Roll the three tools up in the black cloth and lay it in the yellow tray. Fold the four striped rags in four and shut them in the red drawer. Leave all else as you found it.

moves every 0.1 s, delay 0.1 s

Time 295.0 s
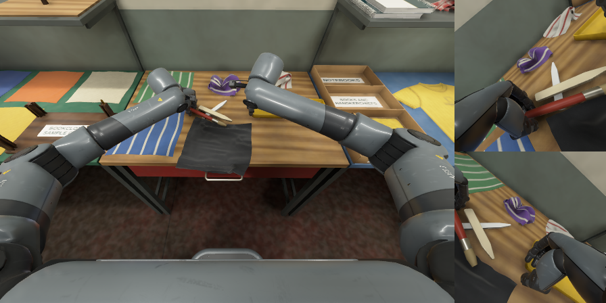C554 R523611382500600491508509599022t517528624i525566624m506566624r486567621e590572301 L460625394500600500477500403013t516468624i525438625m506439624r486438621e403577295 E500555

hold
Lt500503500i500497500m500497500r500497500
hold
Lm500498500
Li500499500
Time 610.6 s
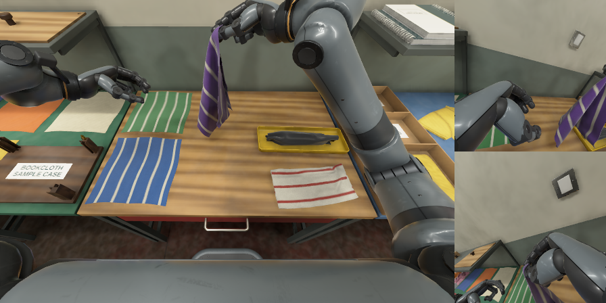C554 R495539361409542500500500600000t517542622i524554624m506552623r486542556e590583294 L438574355582557501501500400035t517479623i526427625m506427624r487460566e375523248 E500555

hold
hold
hold
hold
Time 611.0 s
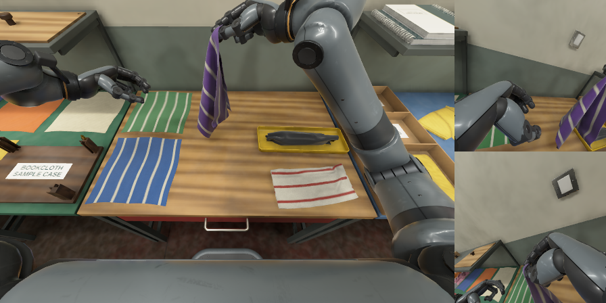C554 R495539361409542500500500600000t517542622i524554624m506552623r486542556e590583294 L438574355582557501501500400035t517479623i526427625m506427624r487460566e375523248 E500555

hold
hold
hold
hold
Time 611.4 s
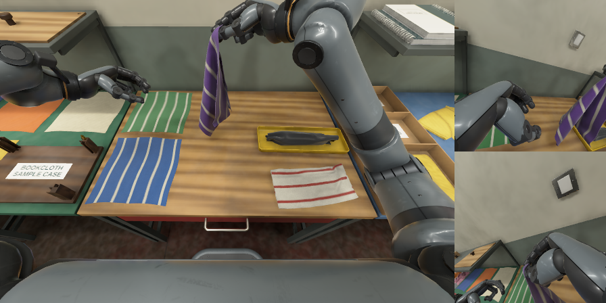C554 R495539361409542500500500600000t517542622i524554624m506552623r486542556e590583294 L438574355582557501501500400035t517479623i526427625m506427624r487460566e375523248 E500555

hold
hold
hold
hold
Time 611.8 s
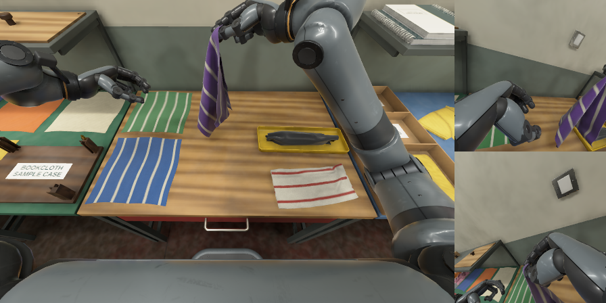C554 R495539361409542500500500600000t517542622i524554624m506552623r486542556e590583294 L438574355582557501501500400035t517479623i526427625m506427624r487460566e375523248 E500555

hold
hold
hold
hold
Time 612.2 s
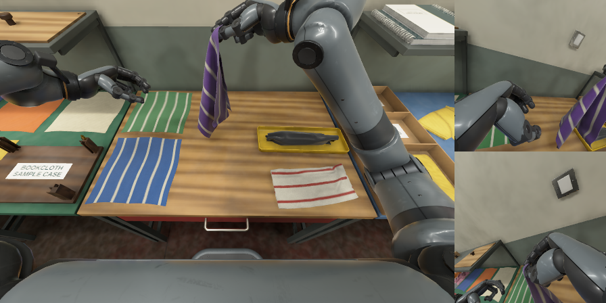C554 R495539361409542500500500600000t517542622i524554624m506552623r486542556e590583294 L438574355582557501501500400035t517479623i526427625m506427624r487460566e375523248 E500555

hold
hold
hold
hold
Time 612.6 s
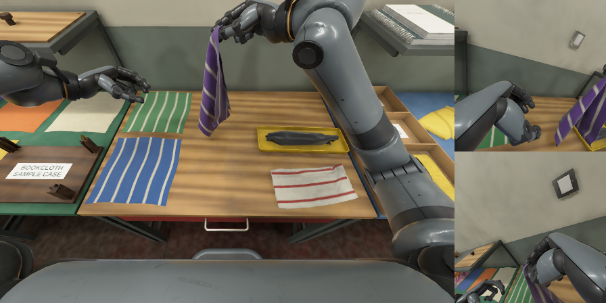C554 R495539361409542500500500600000t517542622i524554624m506552623r486542556e590583294 L438574355582557501501500400035t517479623i526427625m506427624r487460566e375523248 E500555

hold
hold
hold
hold
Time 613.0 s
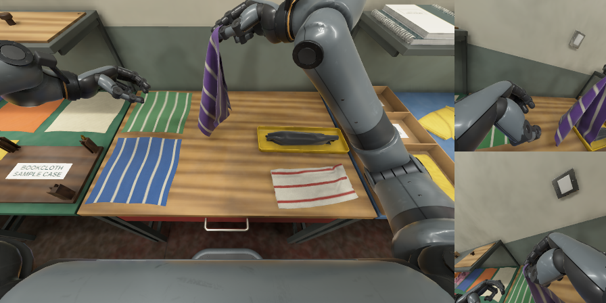C554 R495539361409542500500500600000t517542622i524554624m506552623r486542556e590583294 L438574355582557501501500400035t517479623i526427625m506427624r487460566e375523248 E500555

hold
hold
hold
hold
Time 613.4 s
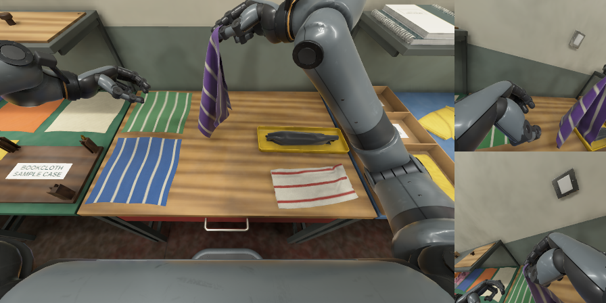C554 R495539361409542500500500600000t517542622i524554624m506552623r486542556e590583294 L438574355582557501501500400035t517479623i526427625m506427624r487460566e375523248 E500555

hold
hold
hold
hold
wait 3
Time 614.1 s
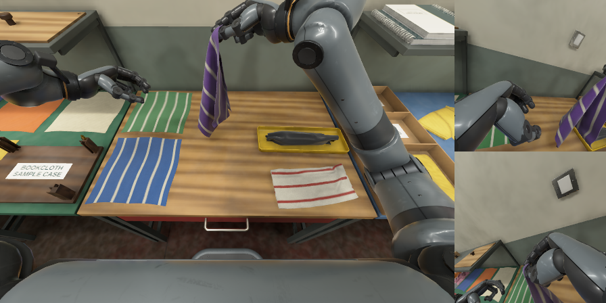C554 R495539361409542500500500600000t517542622i524554624m506552623r486542556e590583294 L438574355582557501501500400035t517479623i526427625m506427624r487460566e375523248 E500555

hold
hold
hold
hold
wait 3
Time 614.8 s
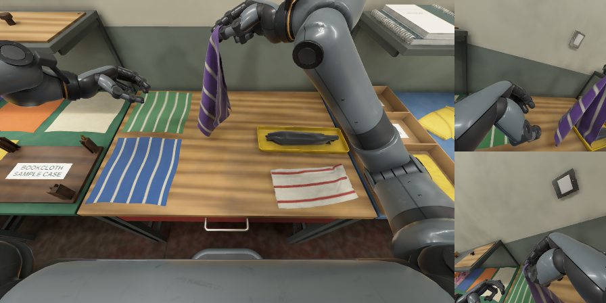C554 R495539361409542500500500600000t517542622i524554624m506552623r486542556e590583294 L438574355582557501501500400035t517479623i526427625m506427624r487460566e375523248 E500555

hold
hold
hold
hold
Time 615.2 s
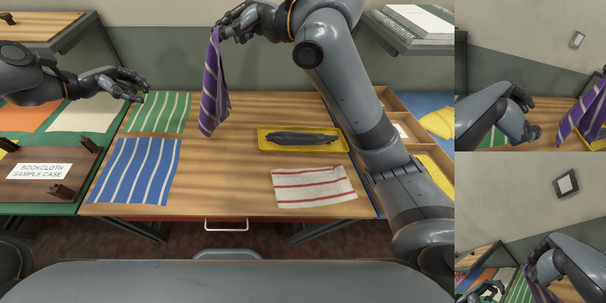C554 R495539361409542500500500600000t517542622i524554624m506552623r486542556e590583294 L438574355582557501501500400035t517479623i526427625m506427624r487460566e375523248 E500555

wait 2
R500500500500501500500 L501501500
R501500501500502500500 L502503500500500499500
R501500501500503500500 L504505500500499498500
R502500502500505500500 L505506500500498497500
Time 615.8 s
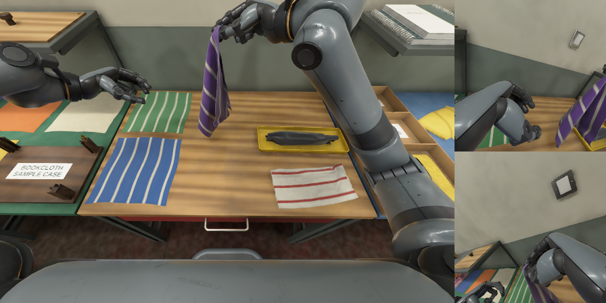C554 R495539361409542502502500600000t517542622i524554624m506552623r486542556e590583294 L439575355582557501501500400035t517479623i526427625m506427624r487460566e375524249 E500555

R502500503500507500500 L506507500500498496500
R502500503500508500500 L507508501500498496500
R502500503500508500500 L509509501500498496500
R503500503500508500500 L510509501500498495500
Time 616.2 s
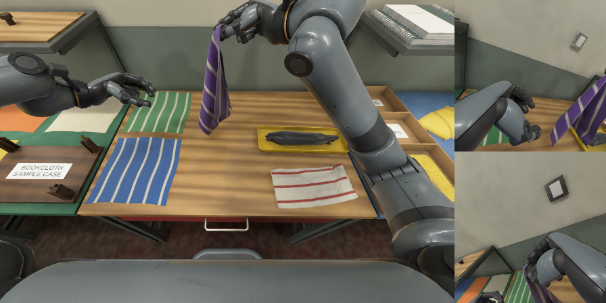C554 R496539363410543511513500599000t517542622i524554624m506552623r486542556e590583294 L442578356585552503504500400035t517479623i526427625m506427624r487460566e375525250 E500555

R503500504500509500500 L510509500500498495500
R503499504500509500500 L510508500500498496500
R502499503500509500500 L510508501500497496500
R502500503500509500500 L510507501501497496500
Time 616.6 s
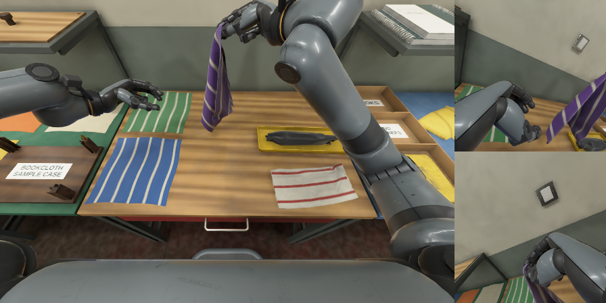C554 R497539365413543523526500597000t517543622i524554624m506552623r486542556e588584295 L447582356589546506507500400035t517479623i526427625m506427624r487460566e374527253 E500555

R503500504500509500500 L511506500501498496500
R502500504500509500500e498496504 L511507500500498496500
R502500504500509500500 L511506501500497496500
R503500504500509500500 L511505501501497496500
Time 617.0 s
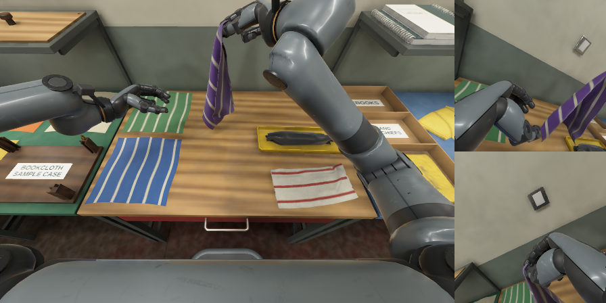C554 R499539367417542535539500592000t517542622i524554624m506552623r486542556e587583296 L452585356591540510511500401035t517479623i526427625m506427624r487460566e374531255 E500555

R503500504500509500500 L511505500501498496500
R502500503500508500500 L511505500500498496500
R501500503500508500500 L512505500500498496500
R502500504500509500500 L513504500501498497500
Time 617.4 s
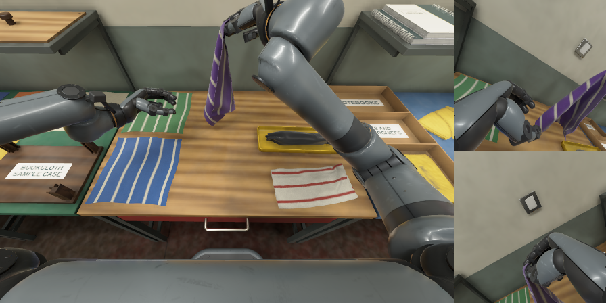C554 R500539369422542546550500586000t517542622i524554624m506552623r486542556e585582298 L456587357593535513514499401035t517479623i526427625m506427624r487460566e373536256 E500555

R502500504500509500500 L513504500501497497500
R502499503500509500500 L512504501501497497500
R502500503500509500500 L512504500500498497500
R502500504500508500500 L512503500500498497500e502506508
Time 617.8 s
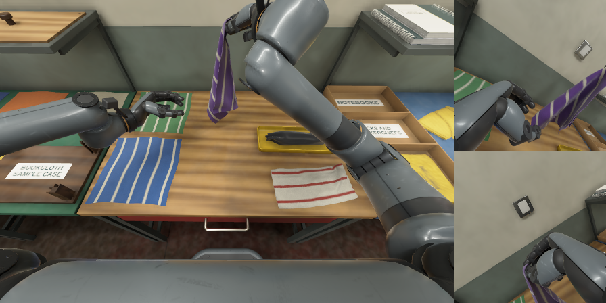C554 R501539371429542556562500579000t517543622i524554624m506552623r486542556e582581300 L462588357594530517518500402035t517479623i526427625m506427624r487460566e373541259 E500555

R501500503500507500500 L511502501501498497500e502504508
R501500502500506500500 L509501501
R501500501500504500500 L507501500500499499500
R501500501500503500500 L504501500500499499500
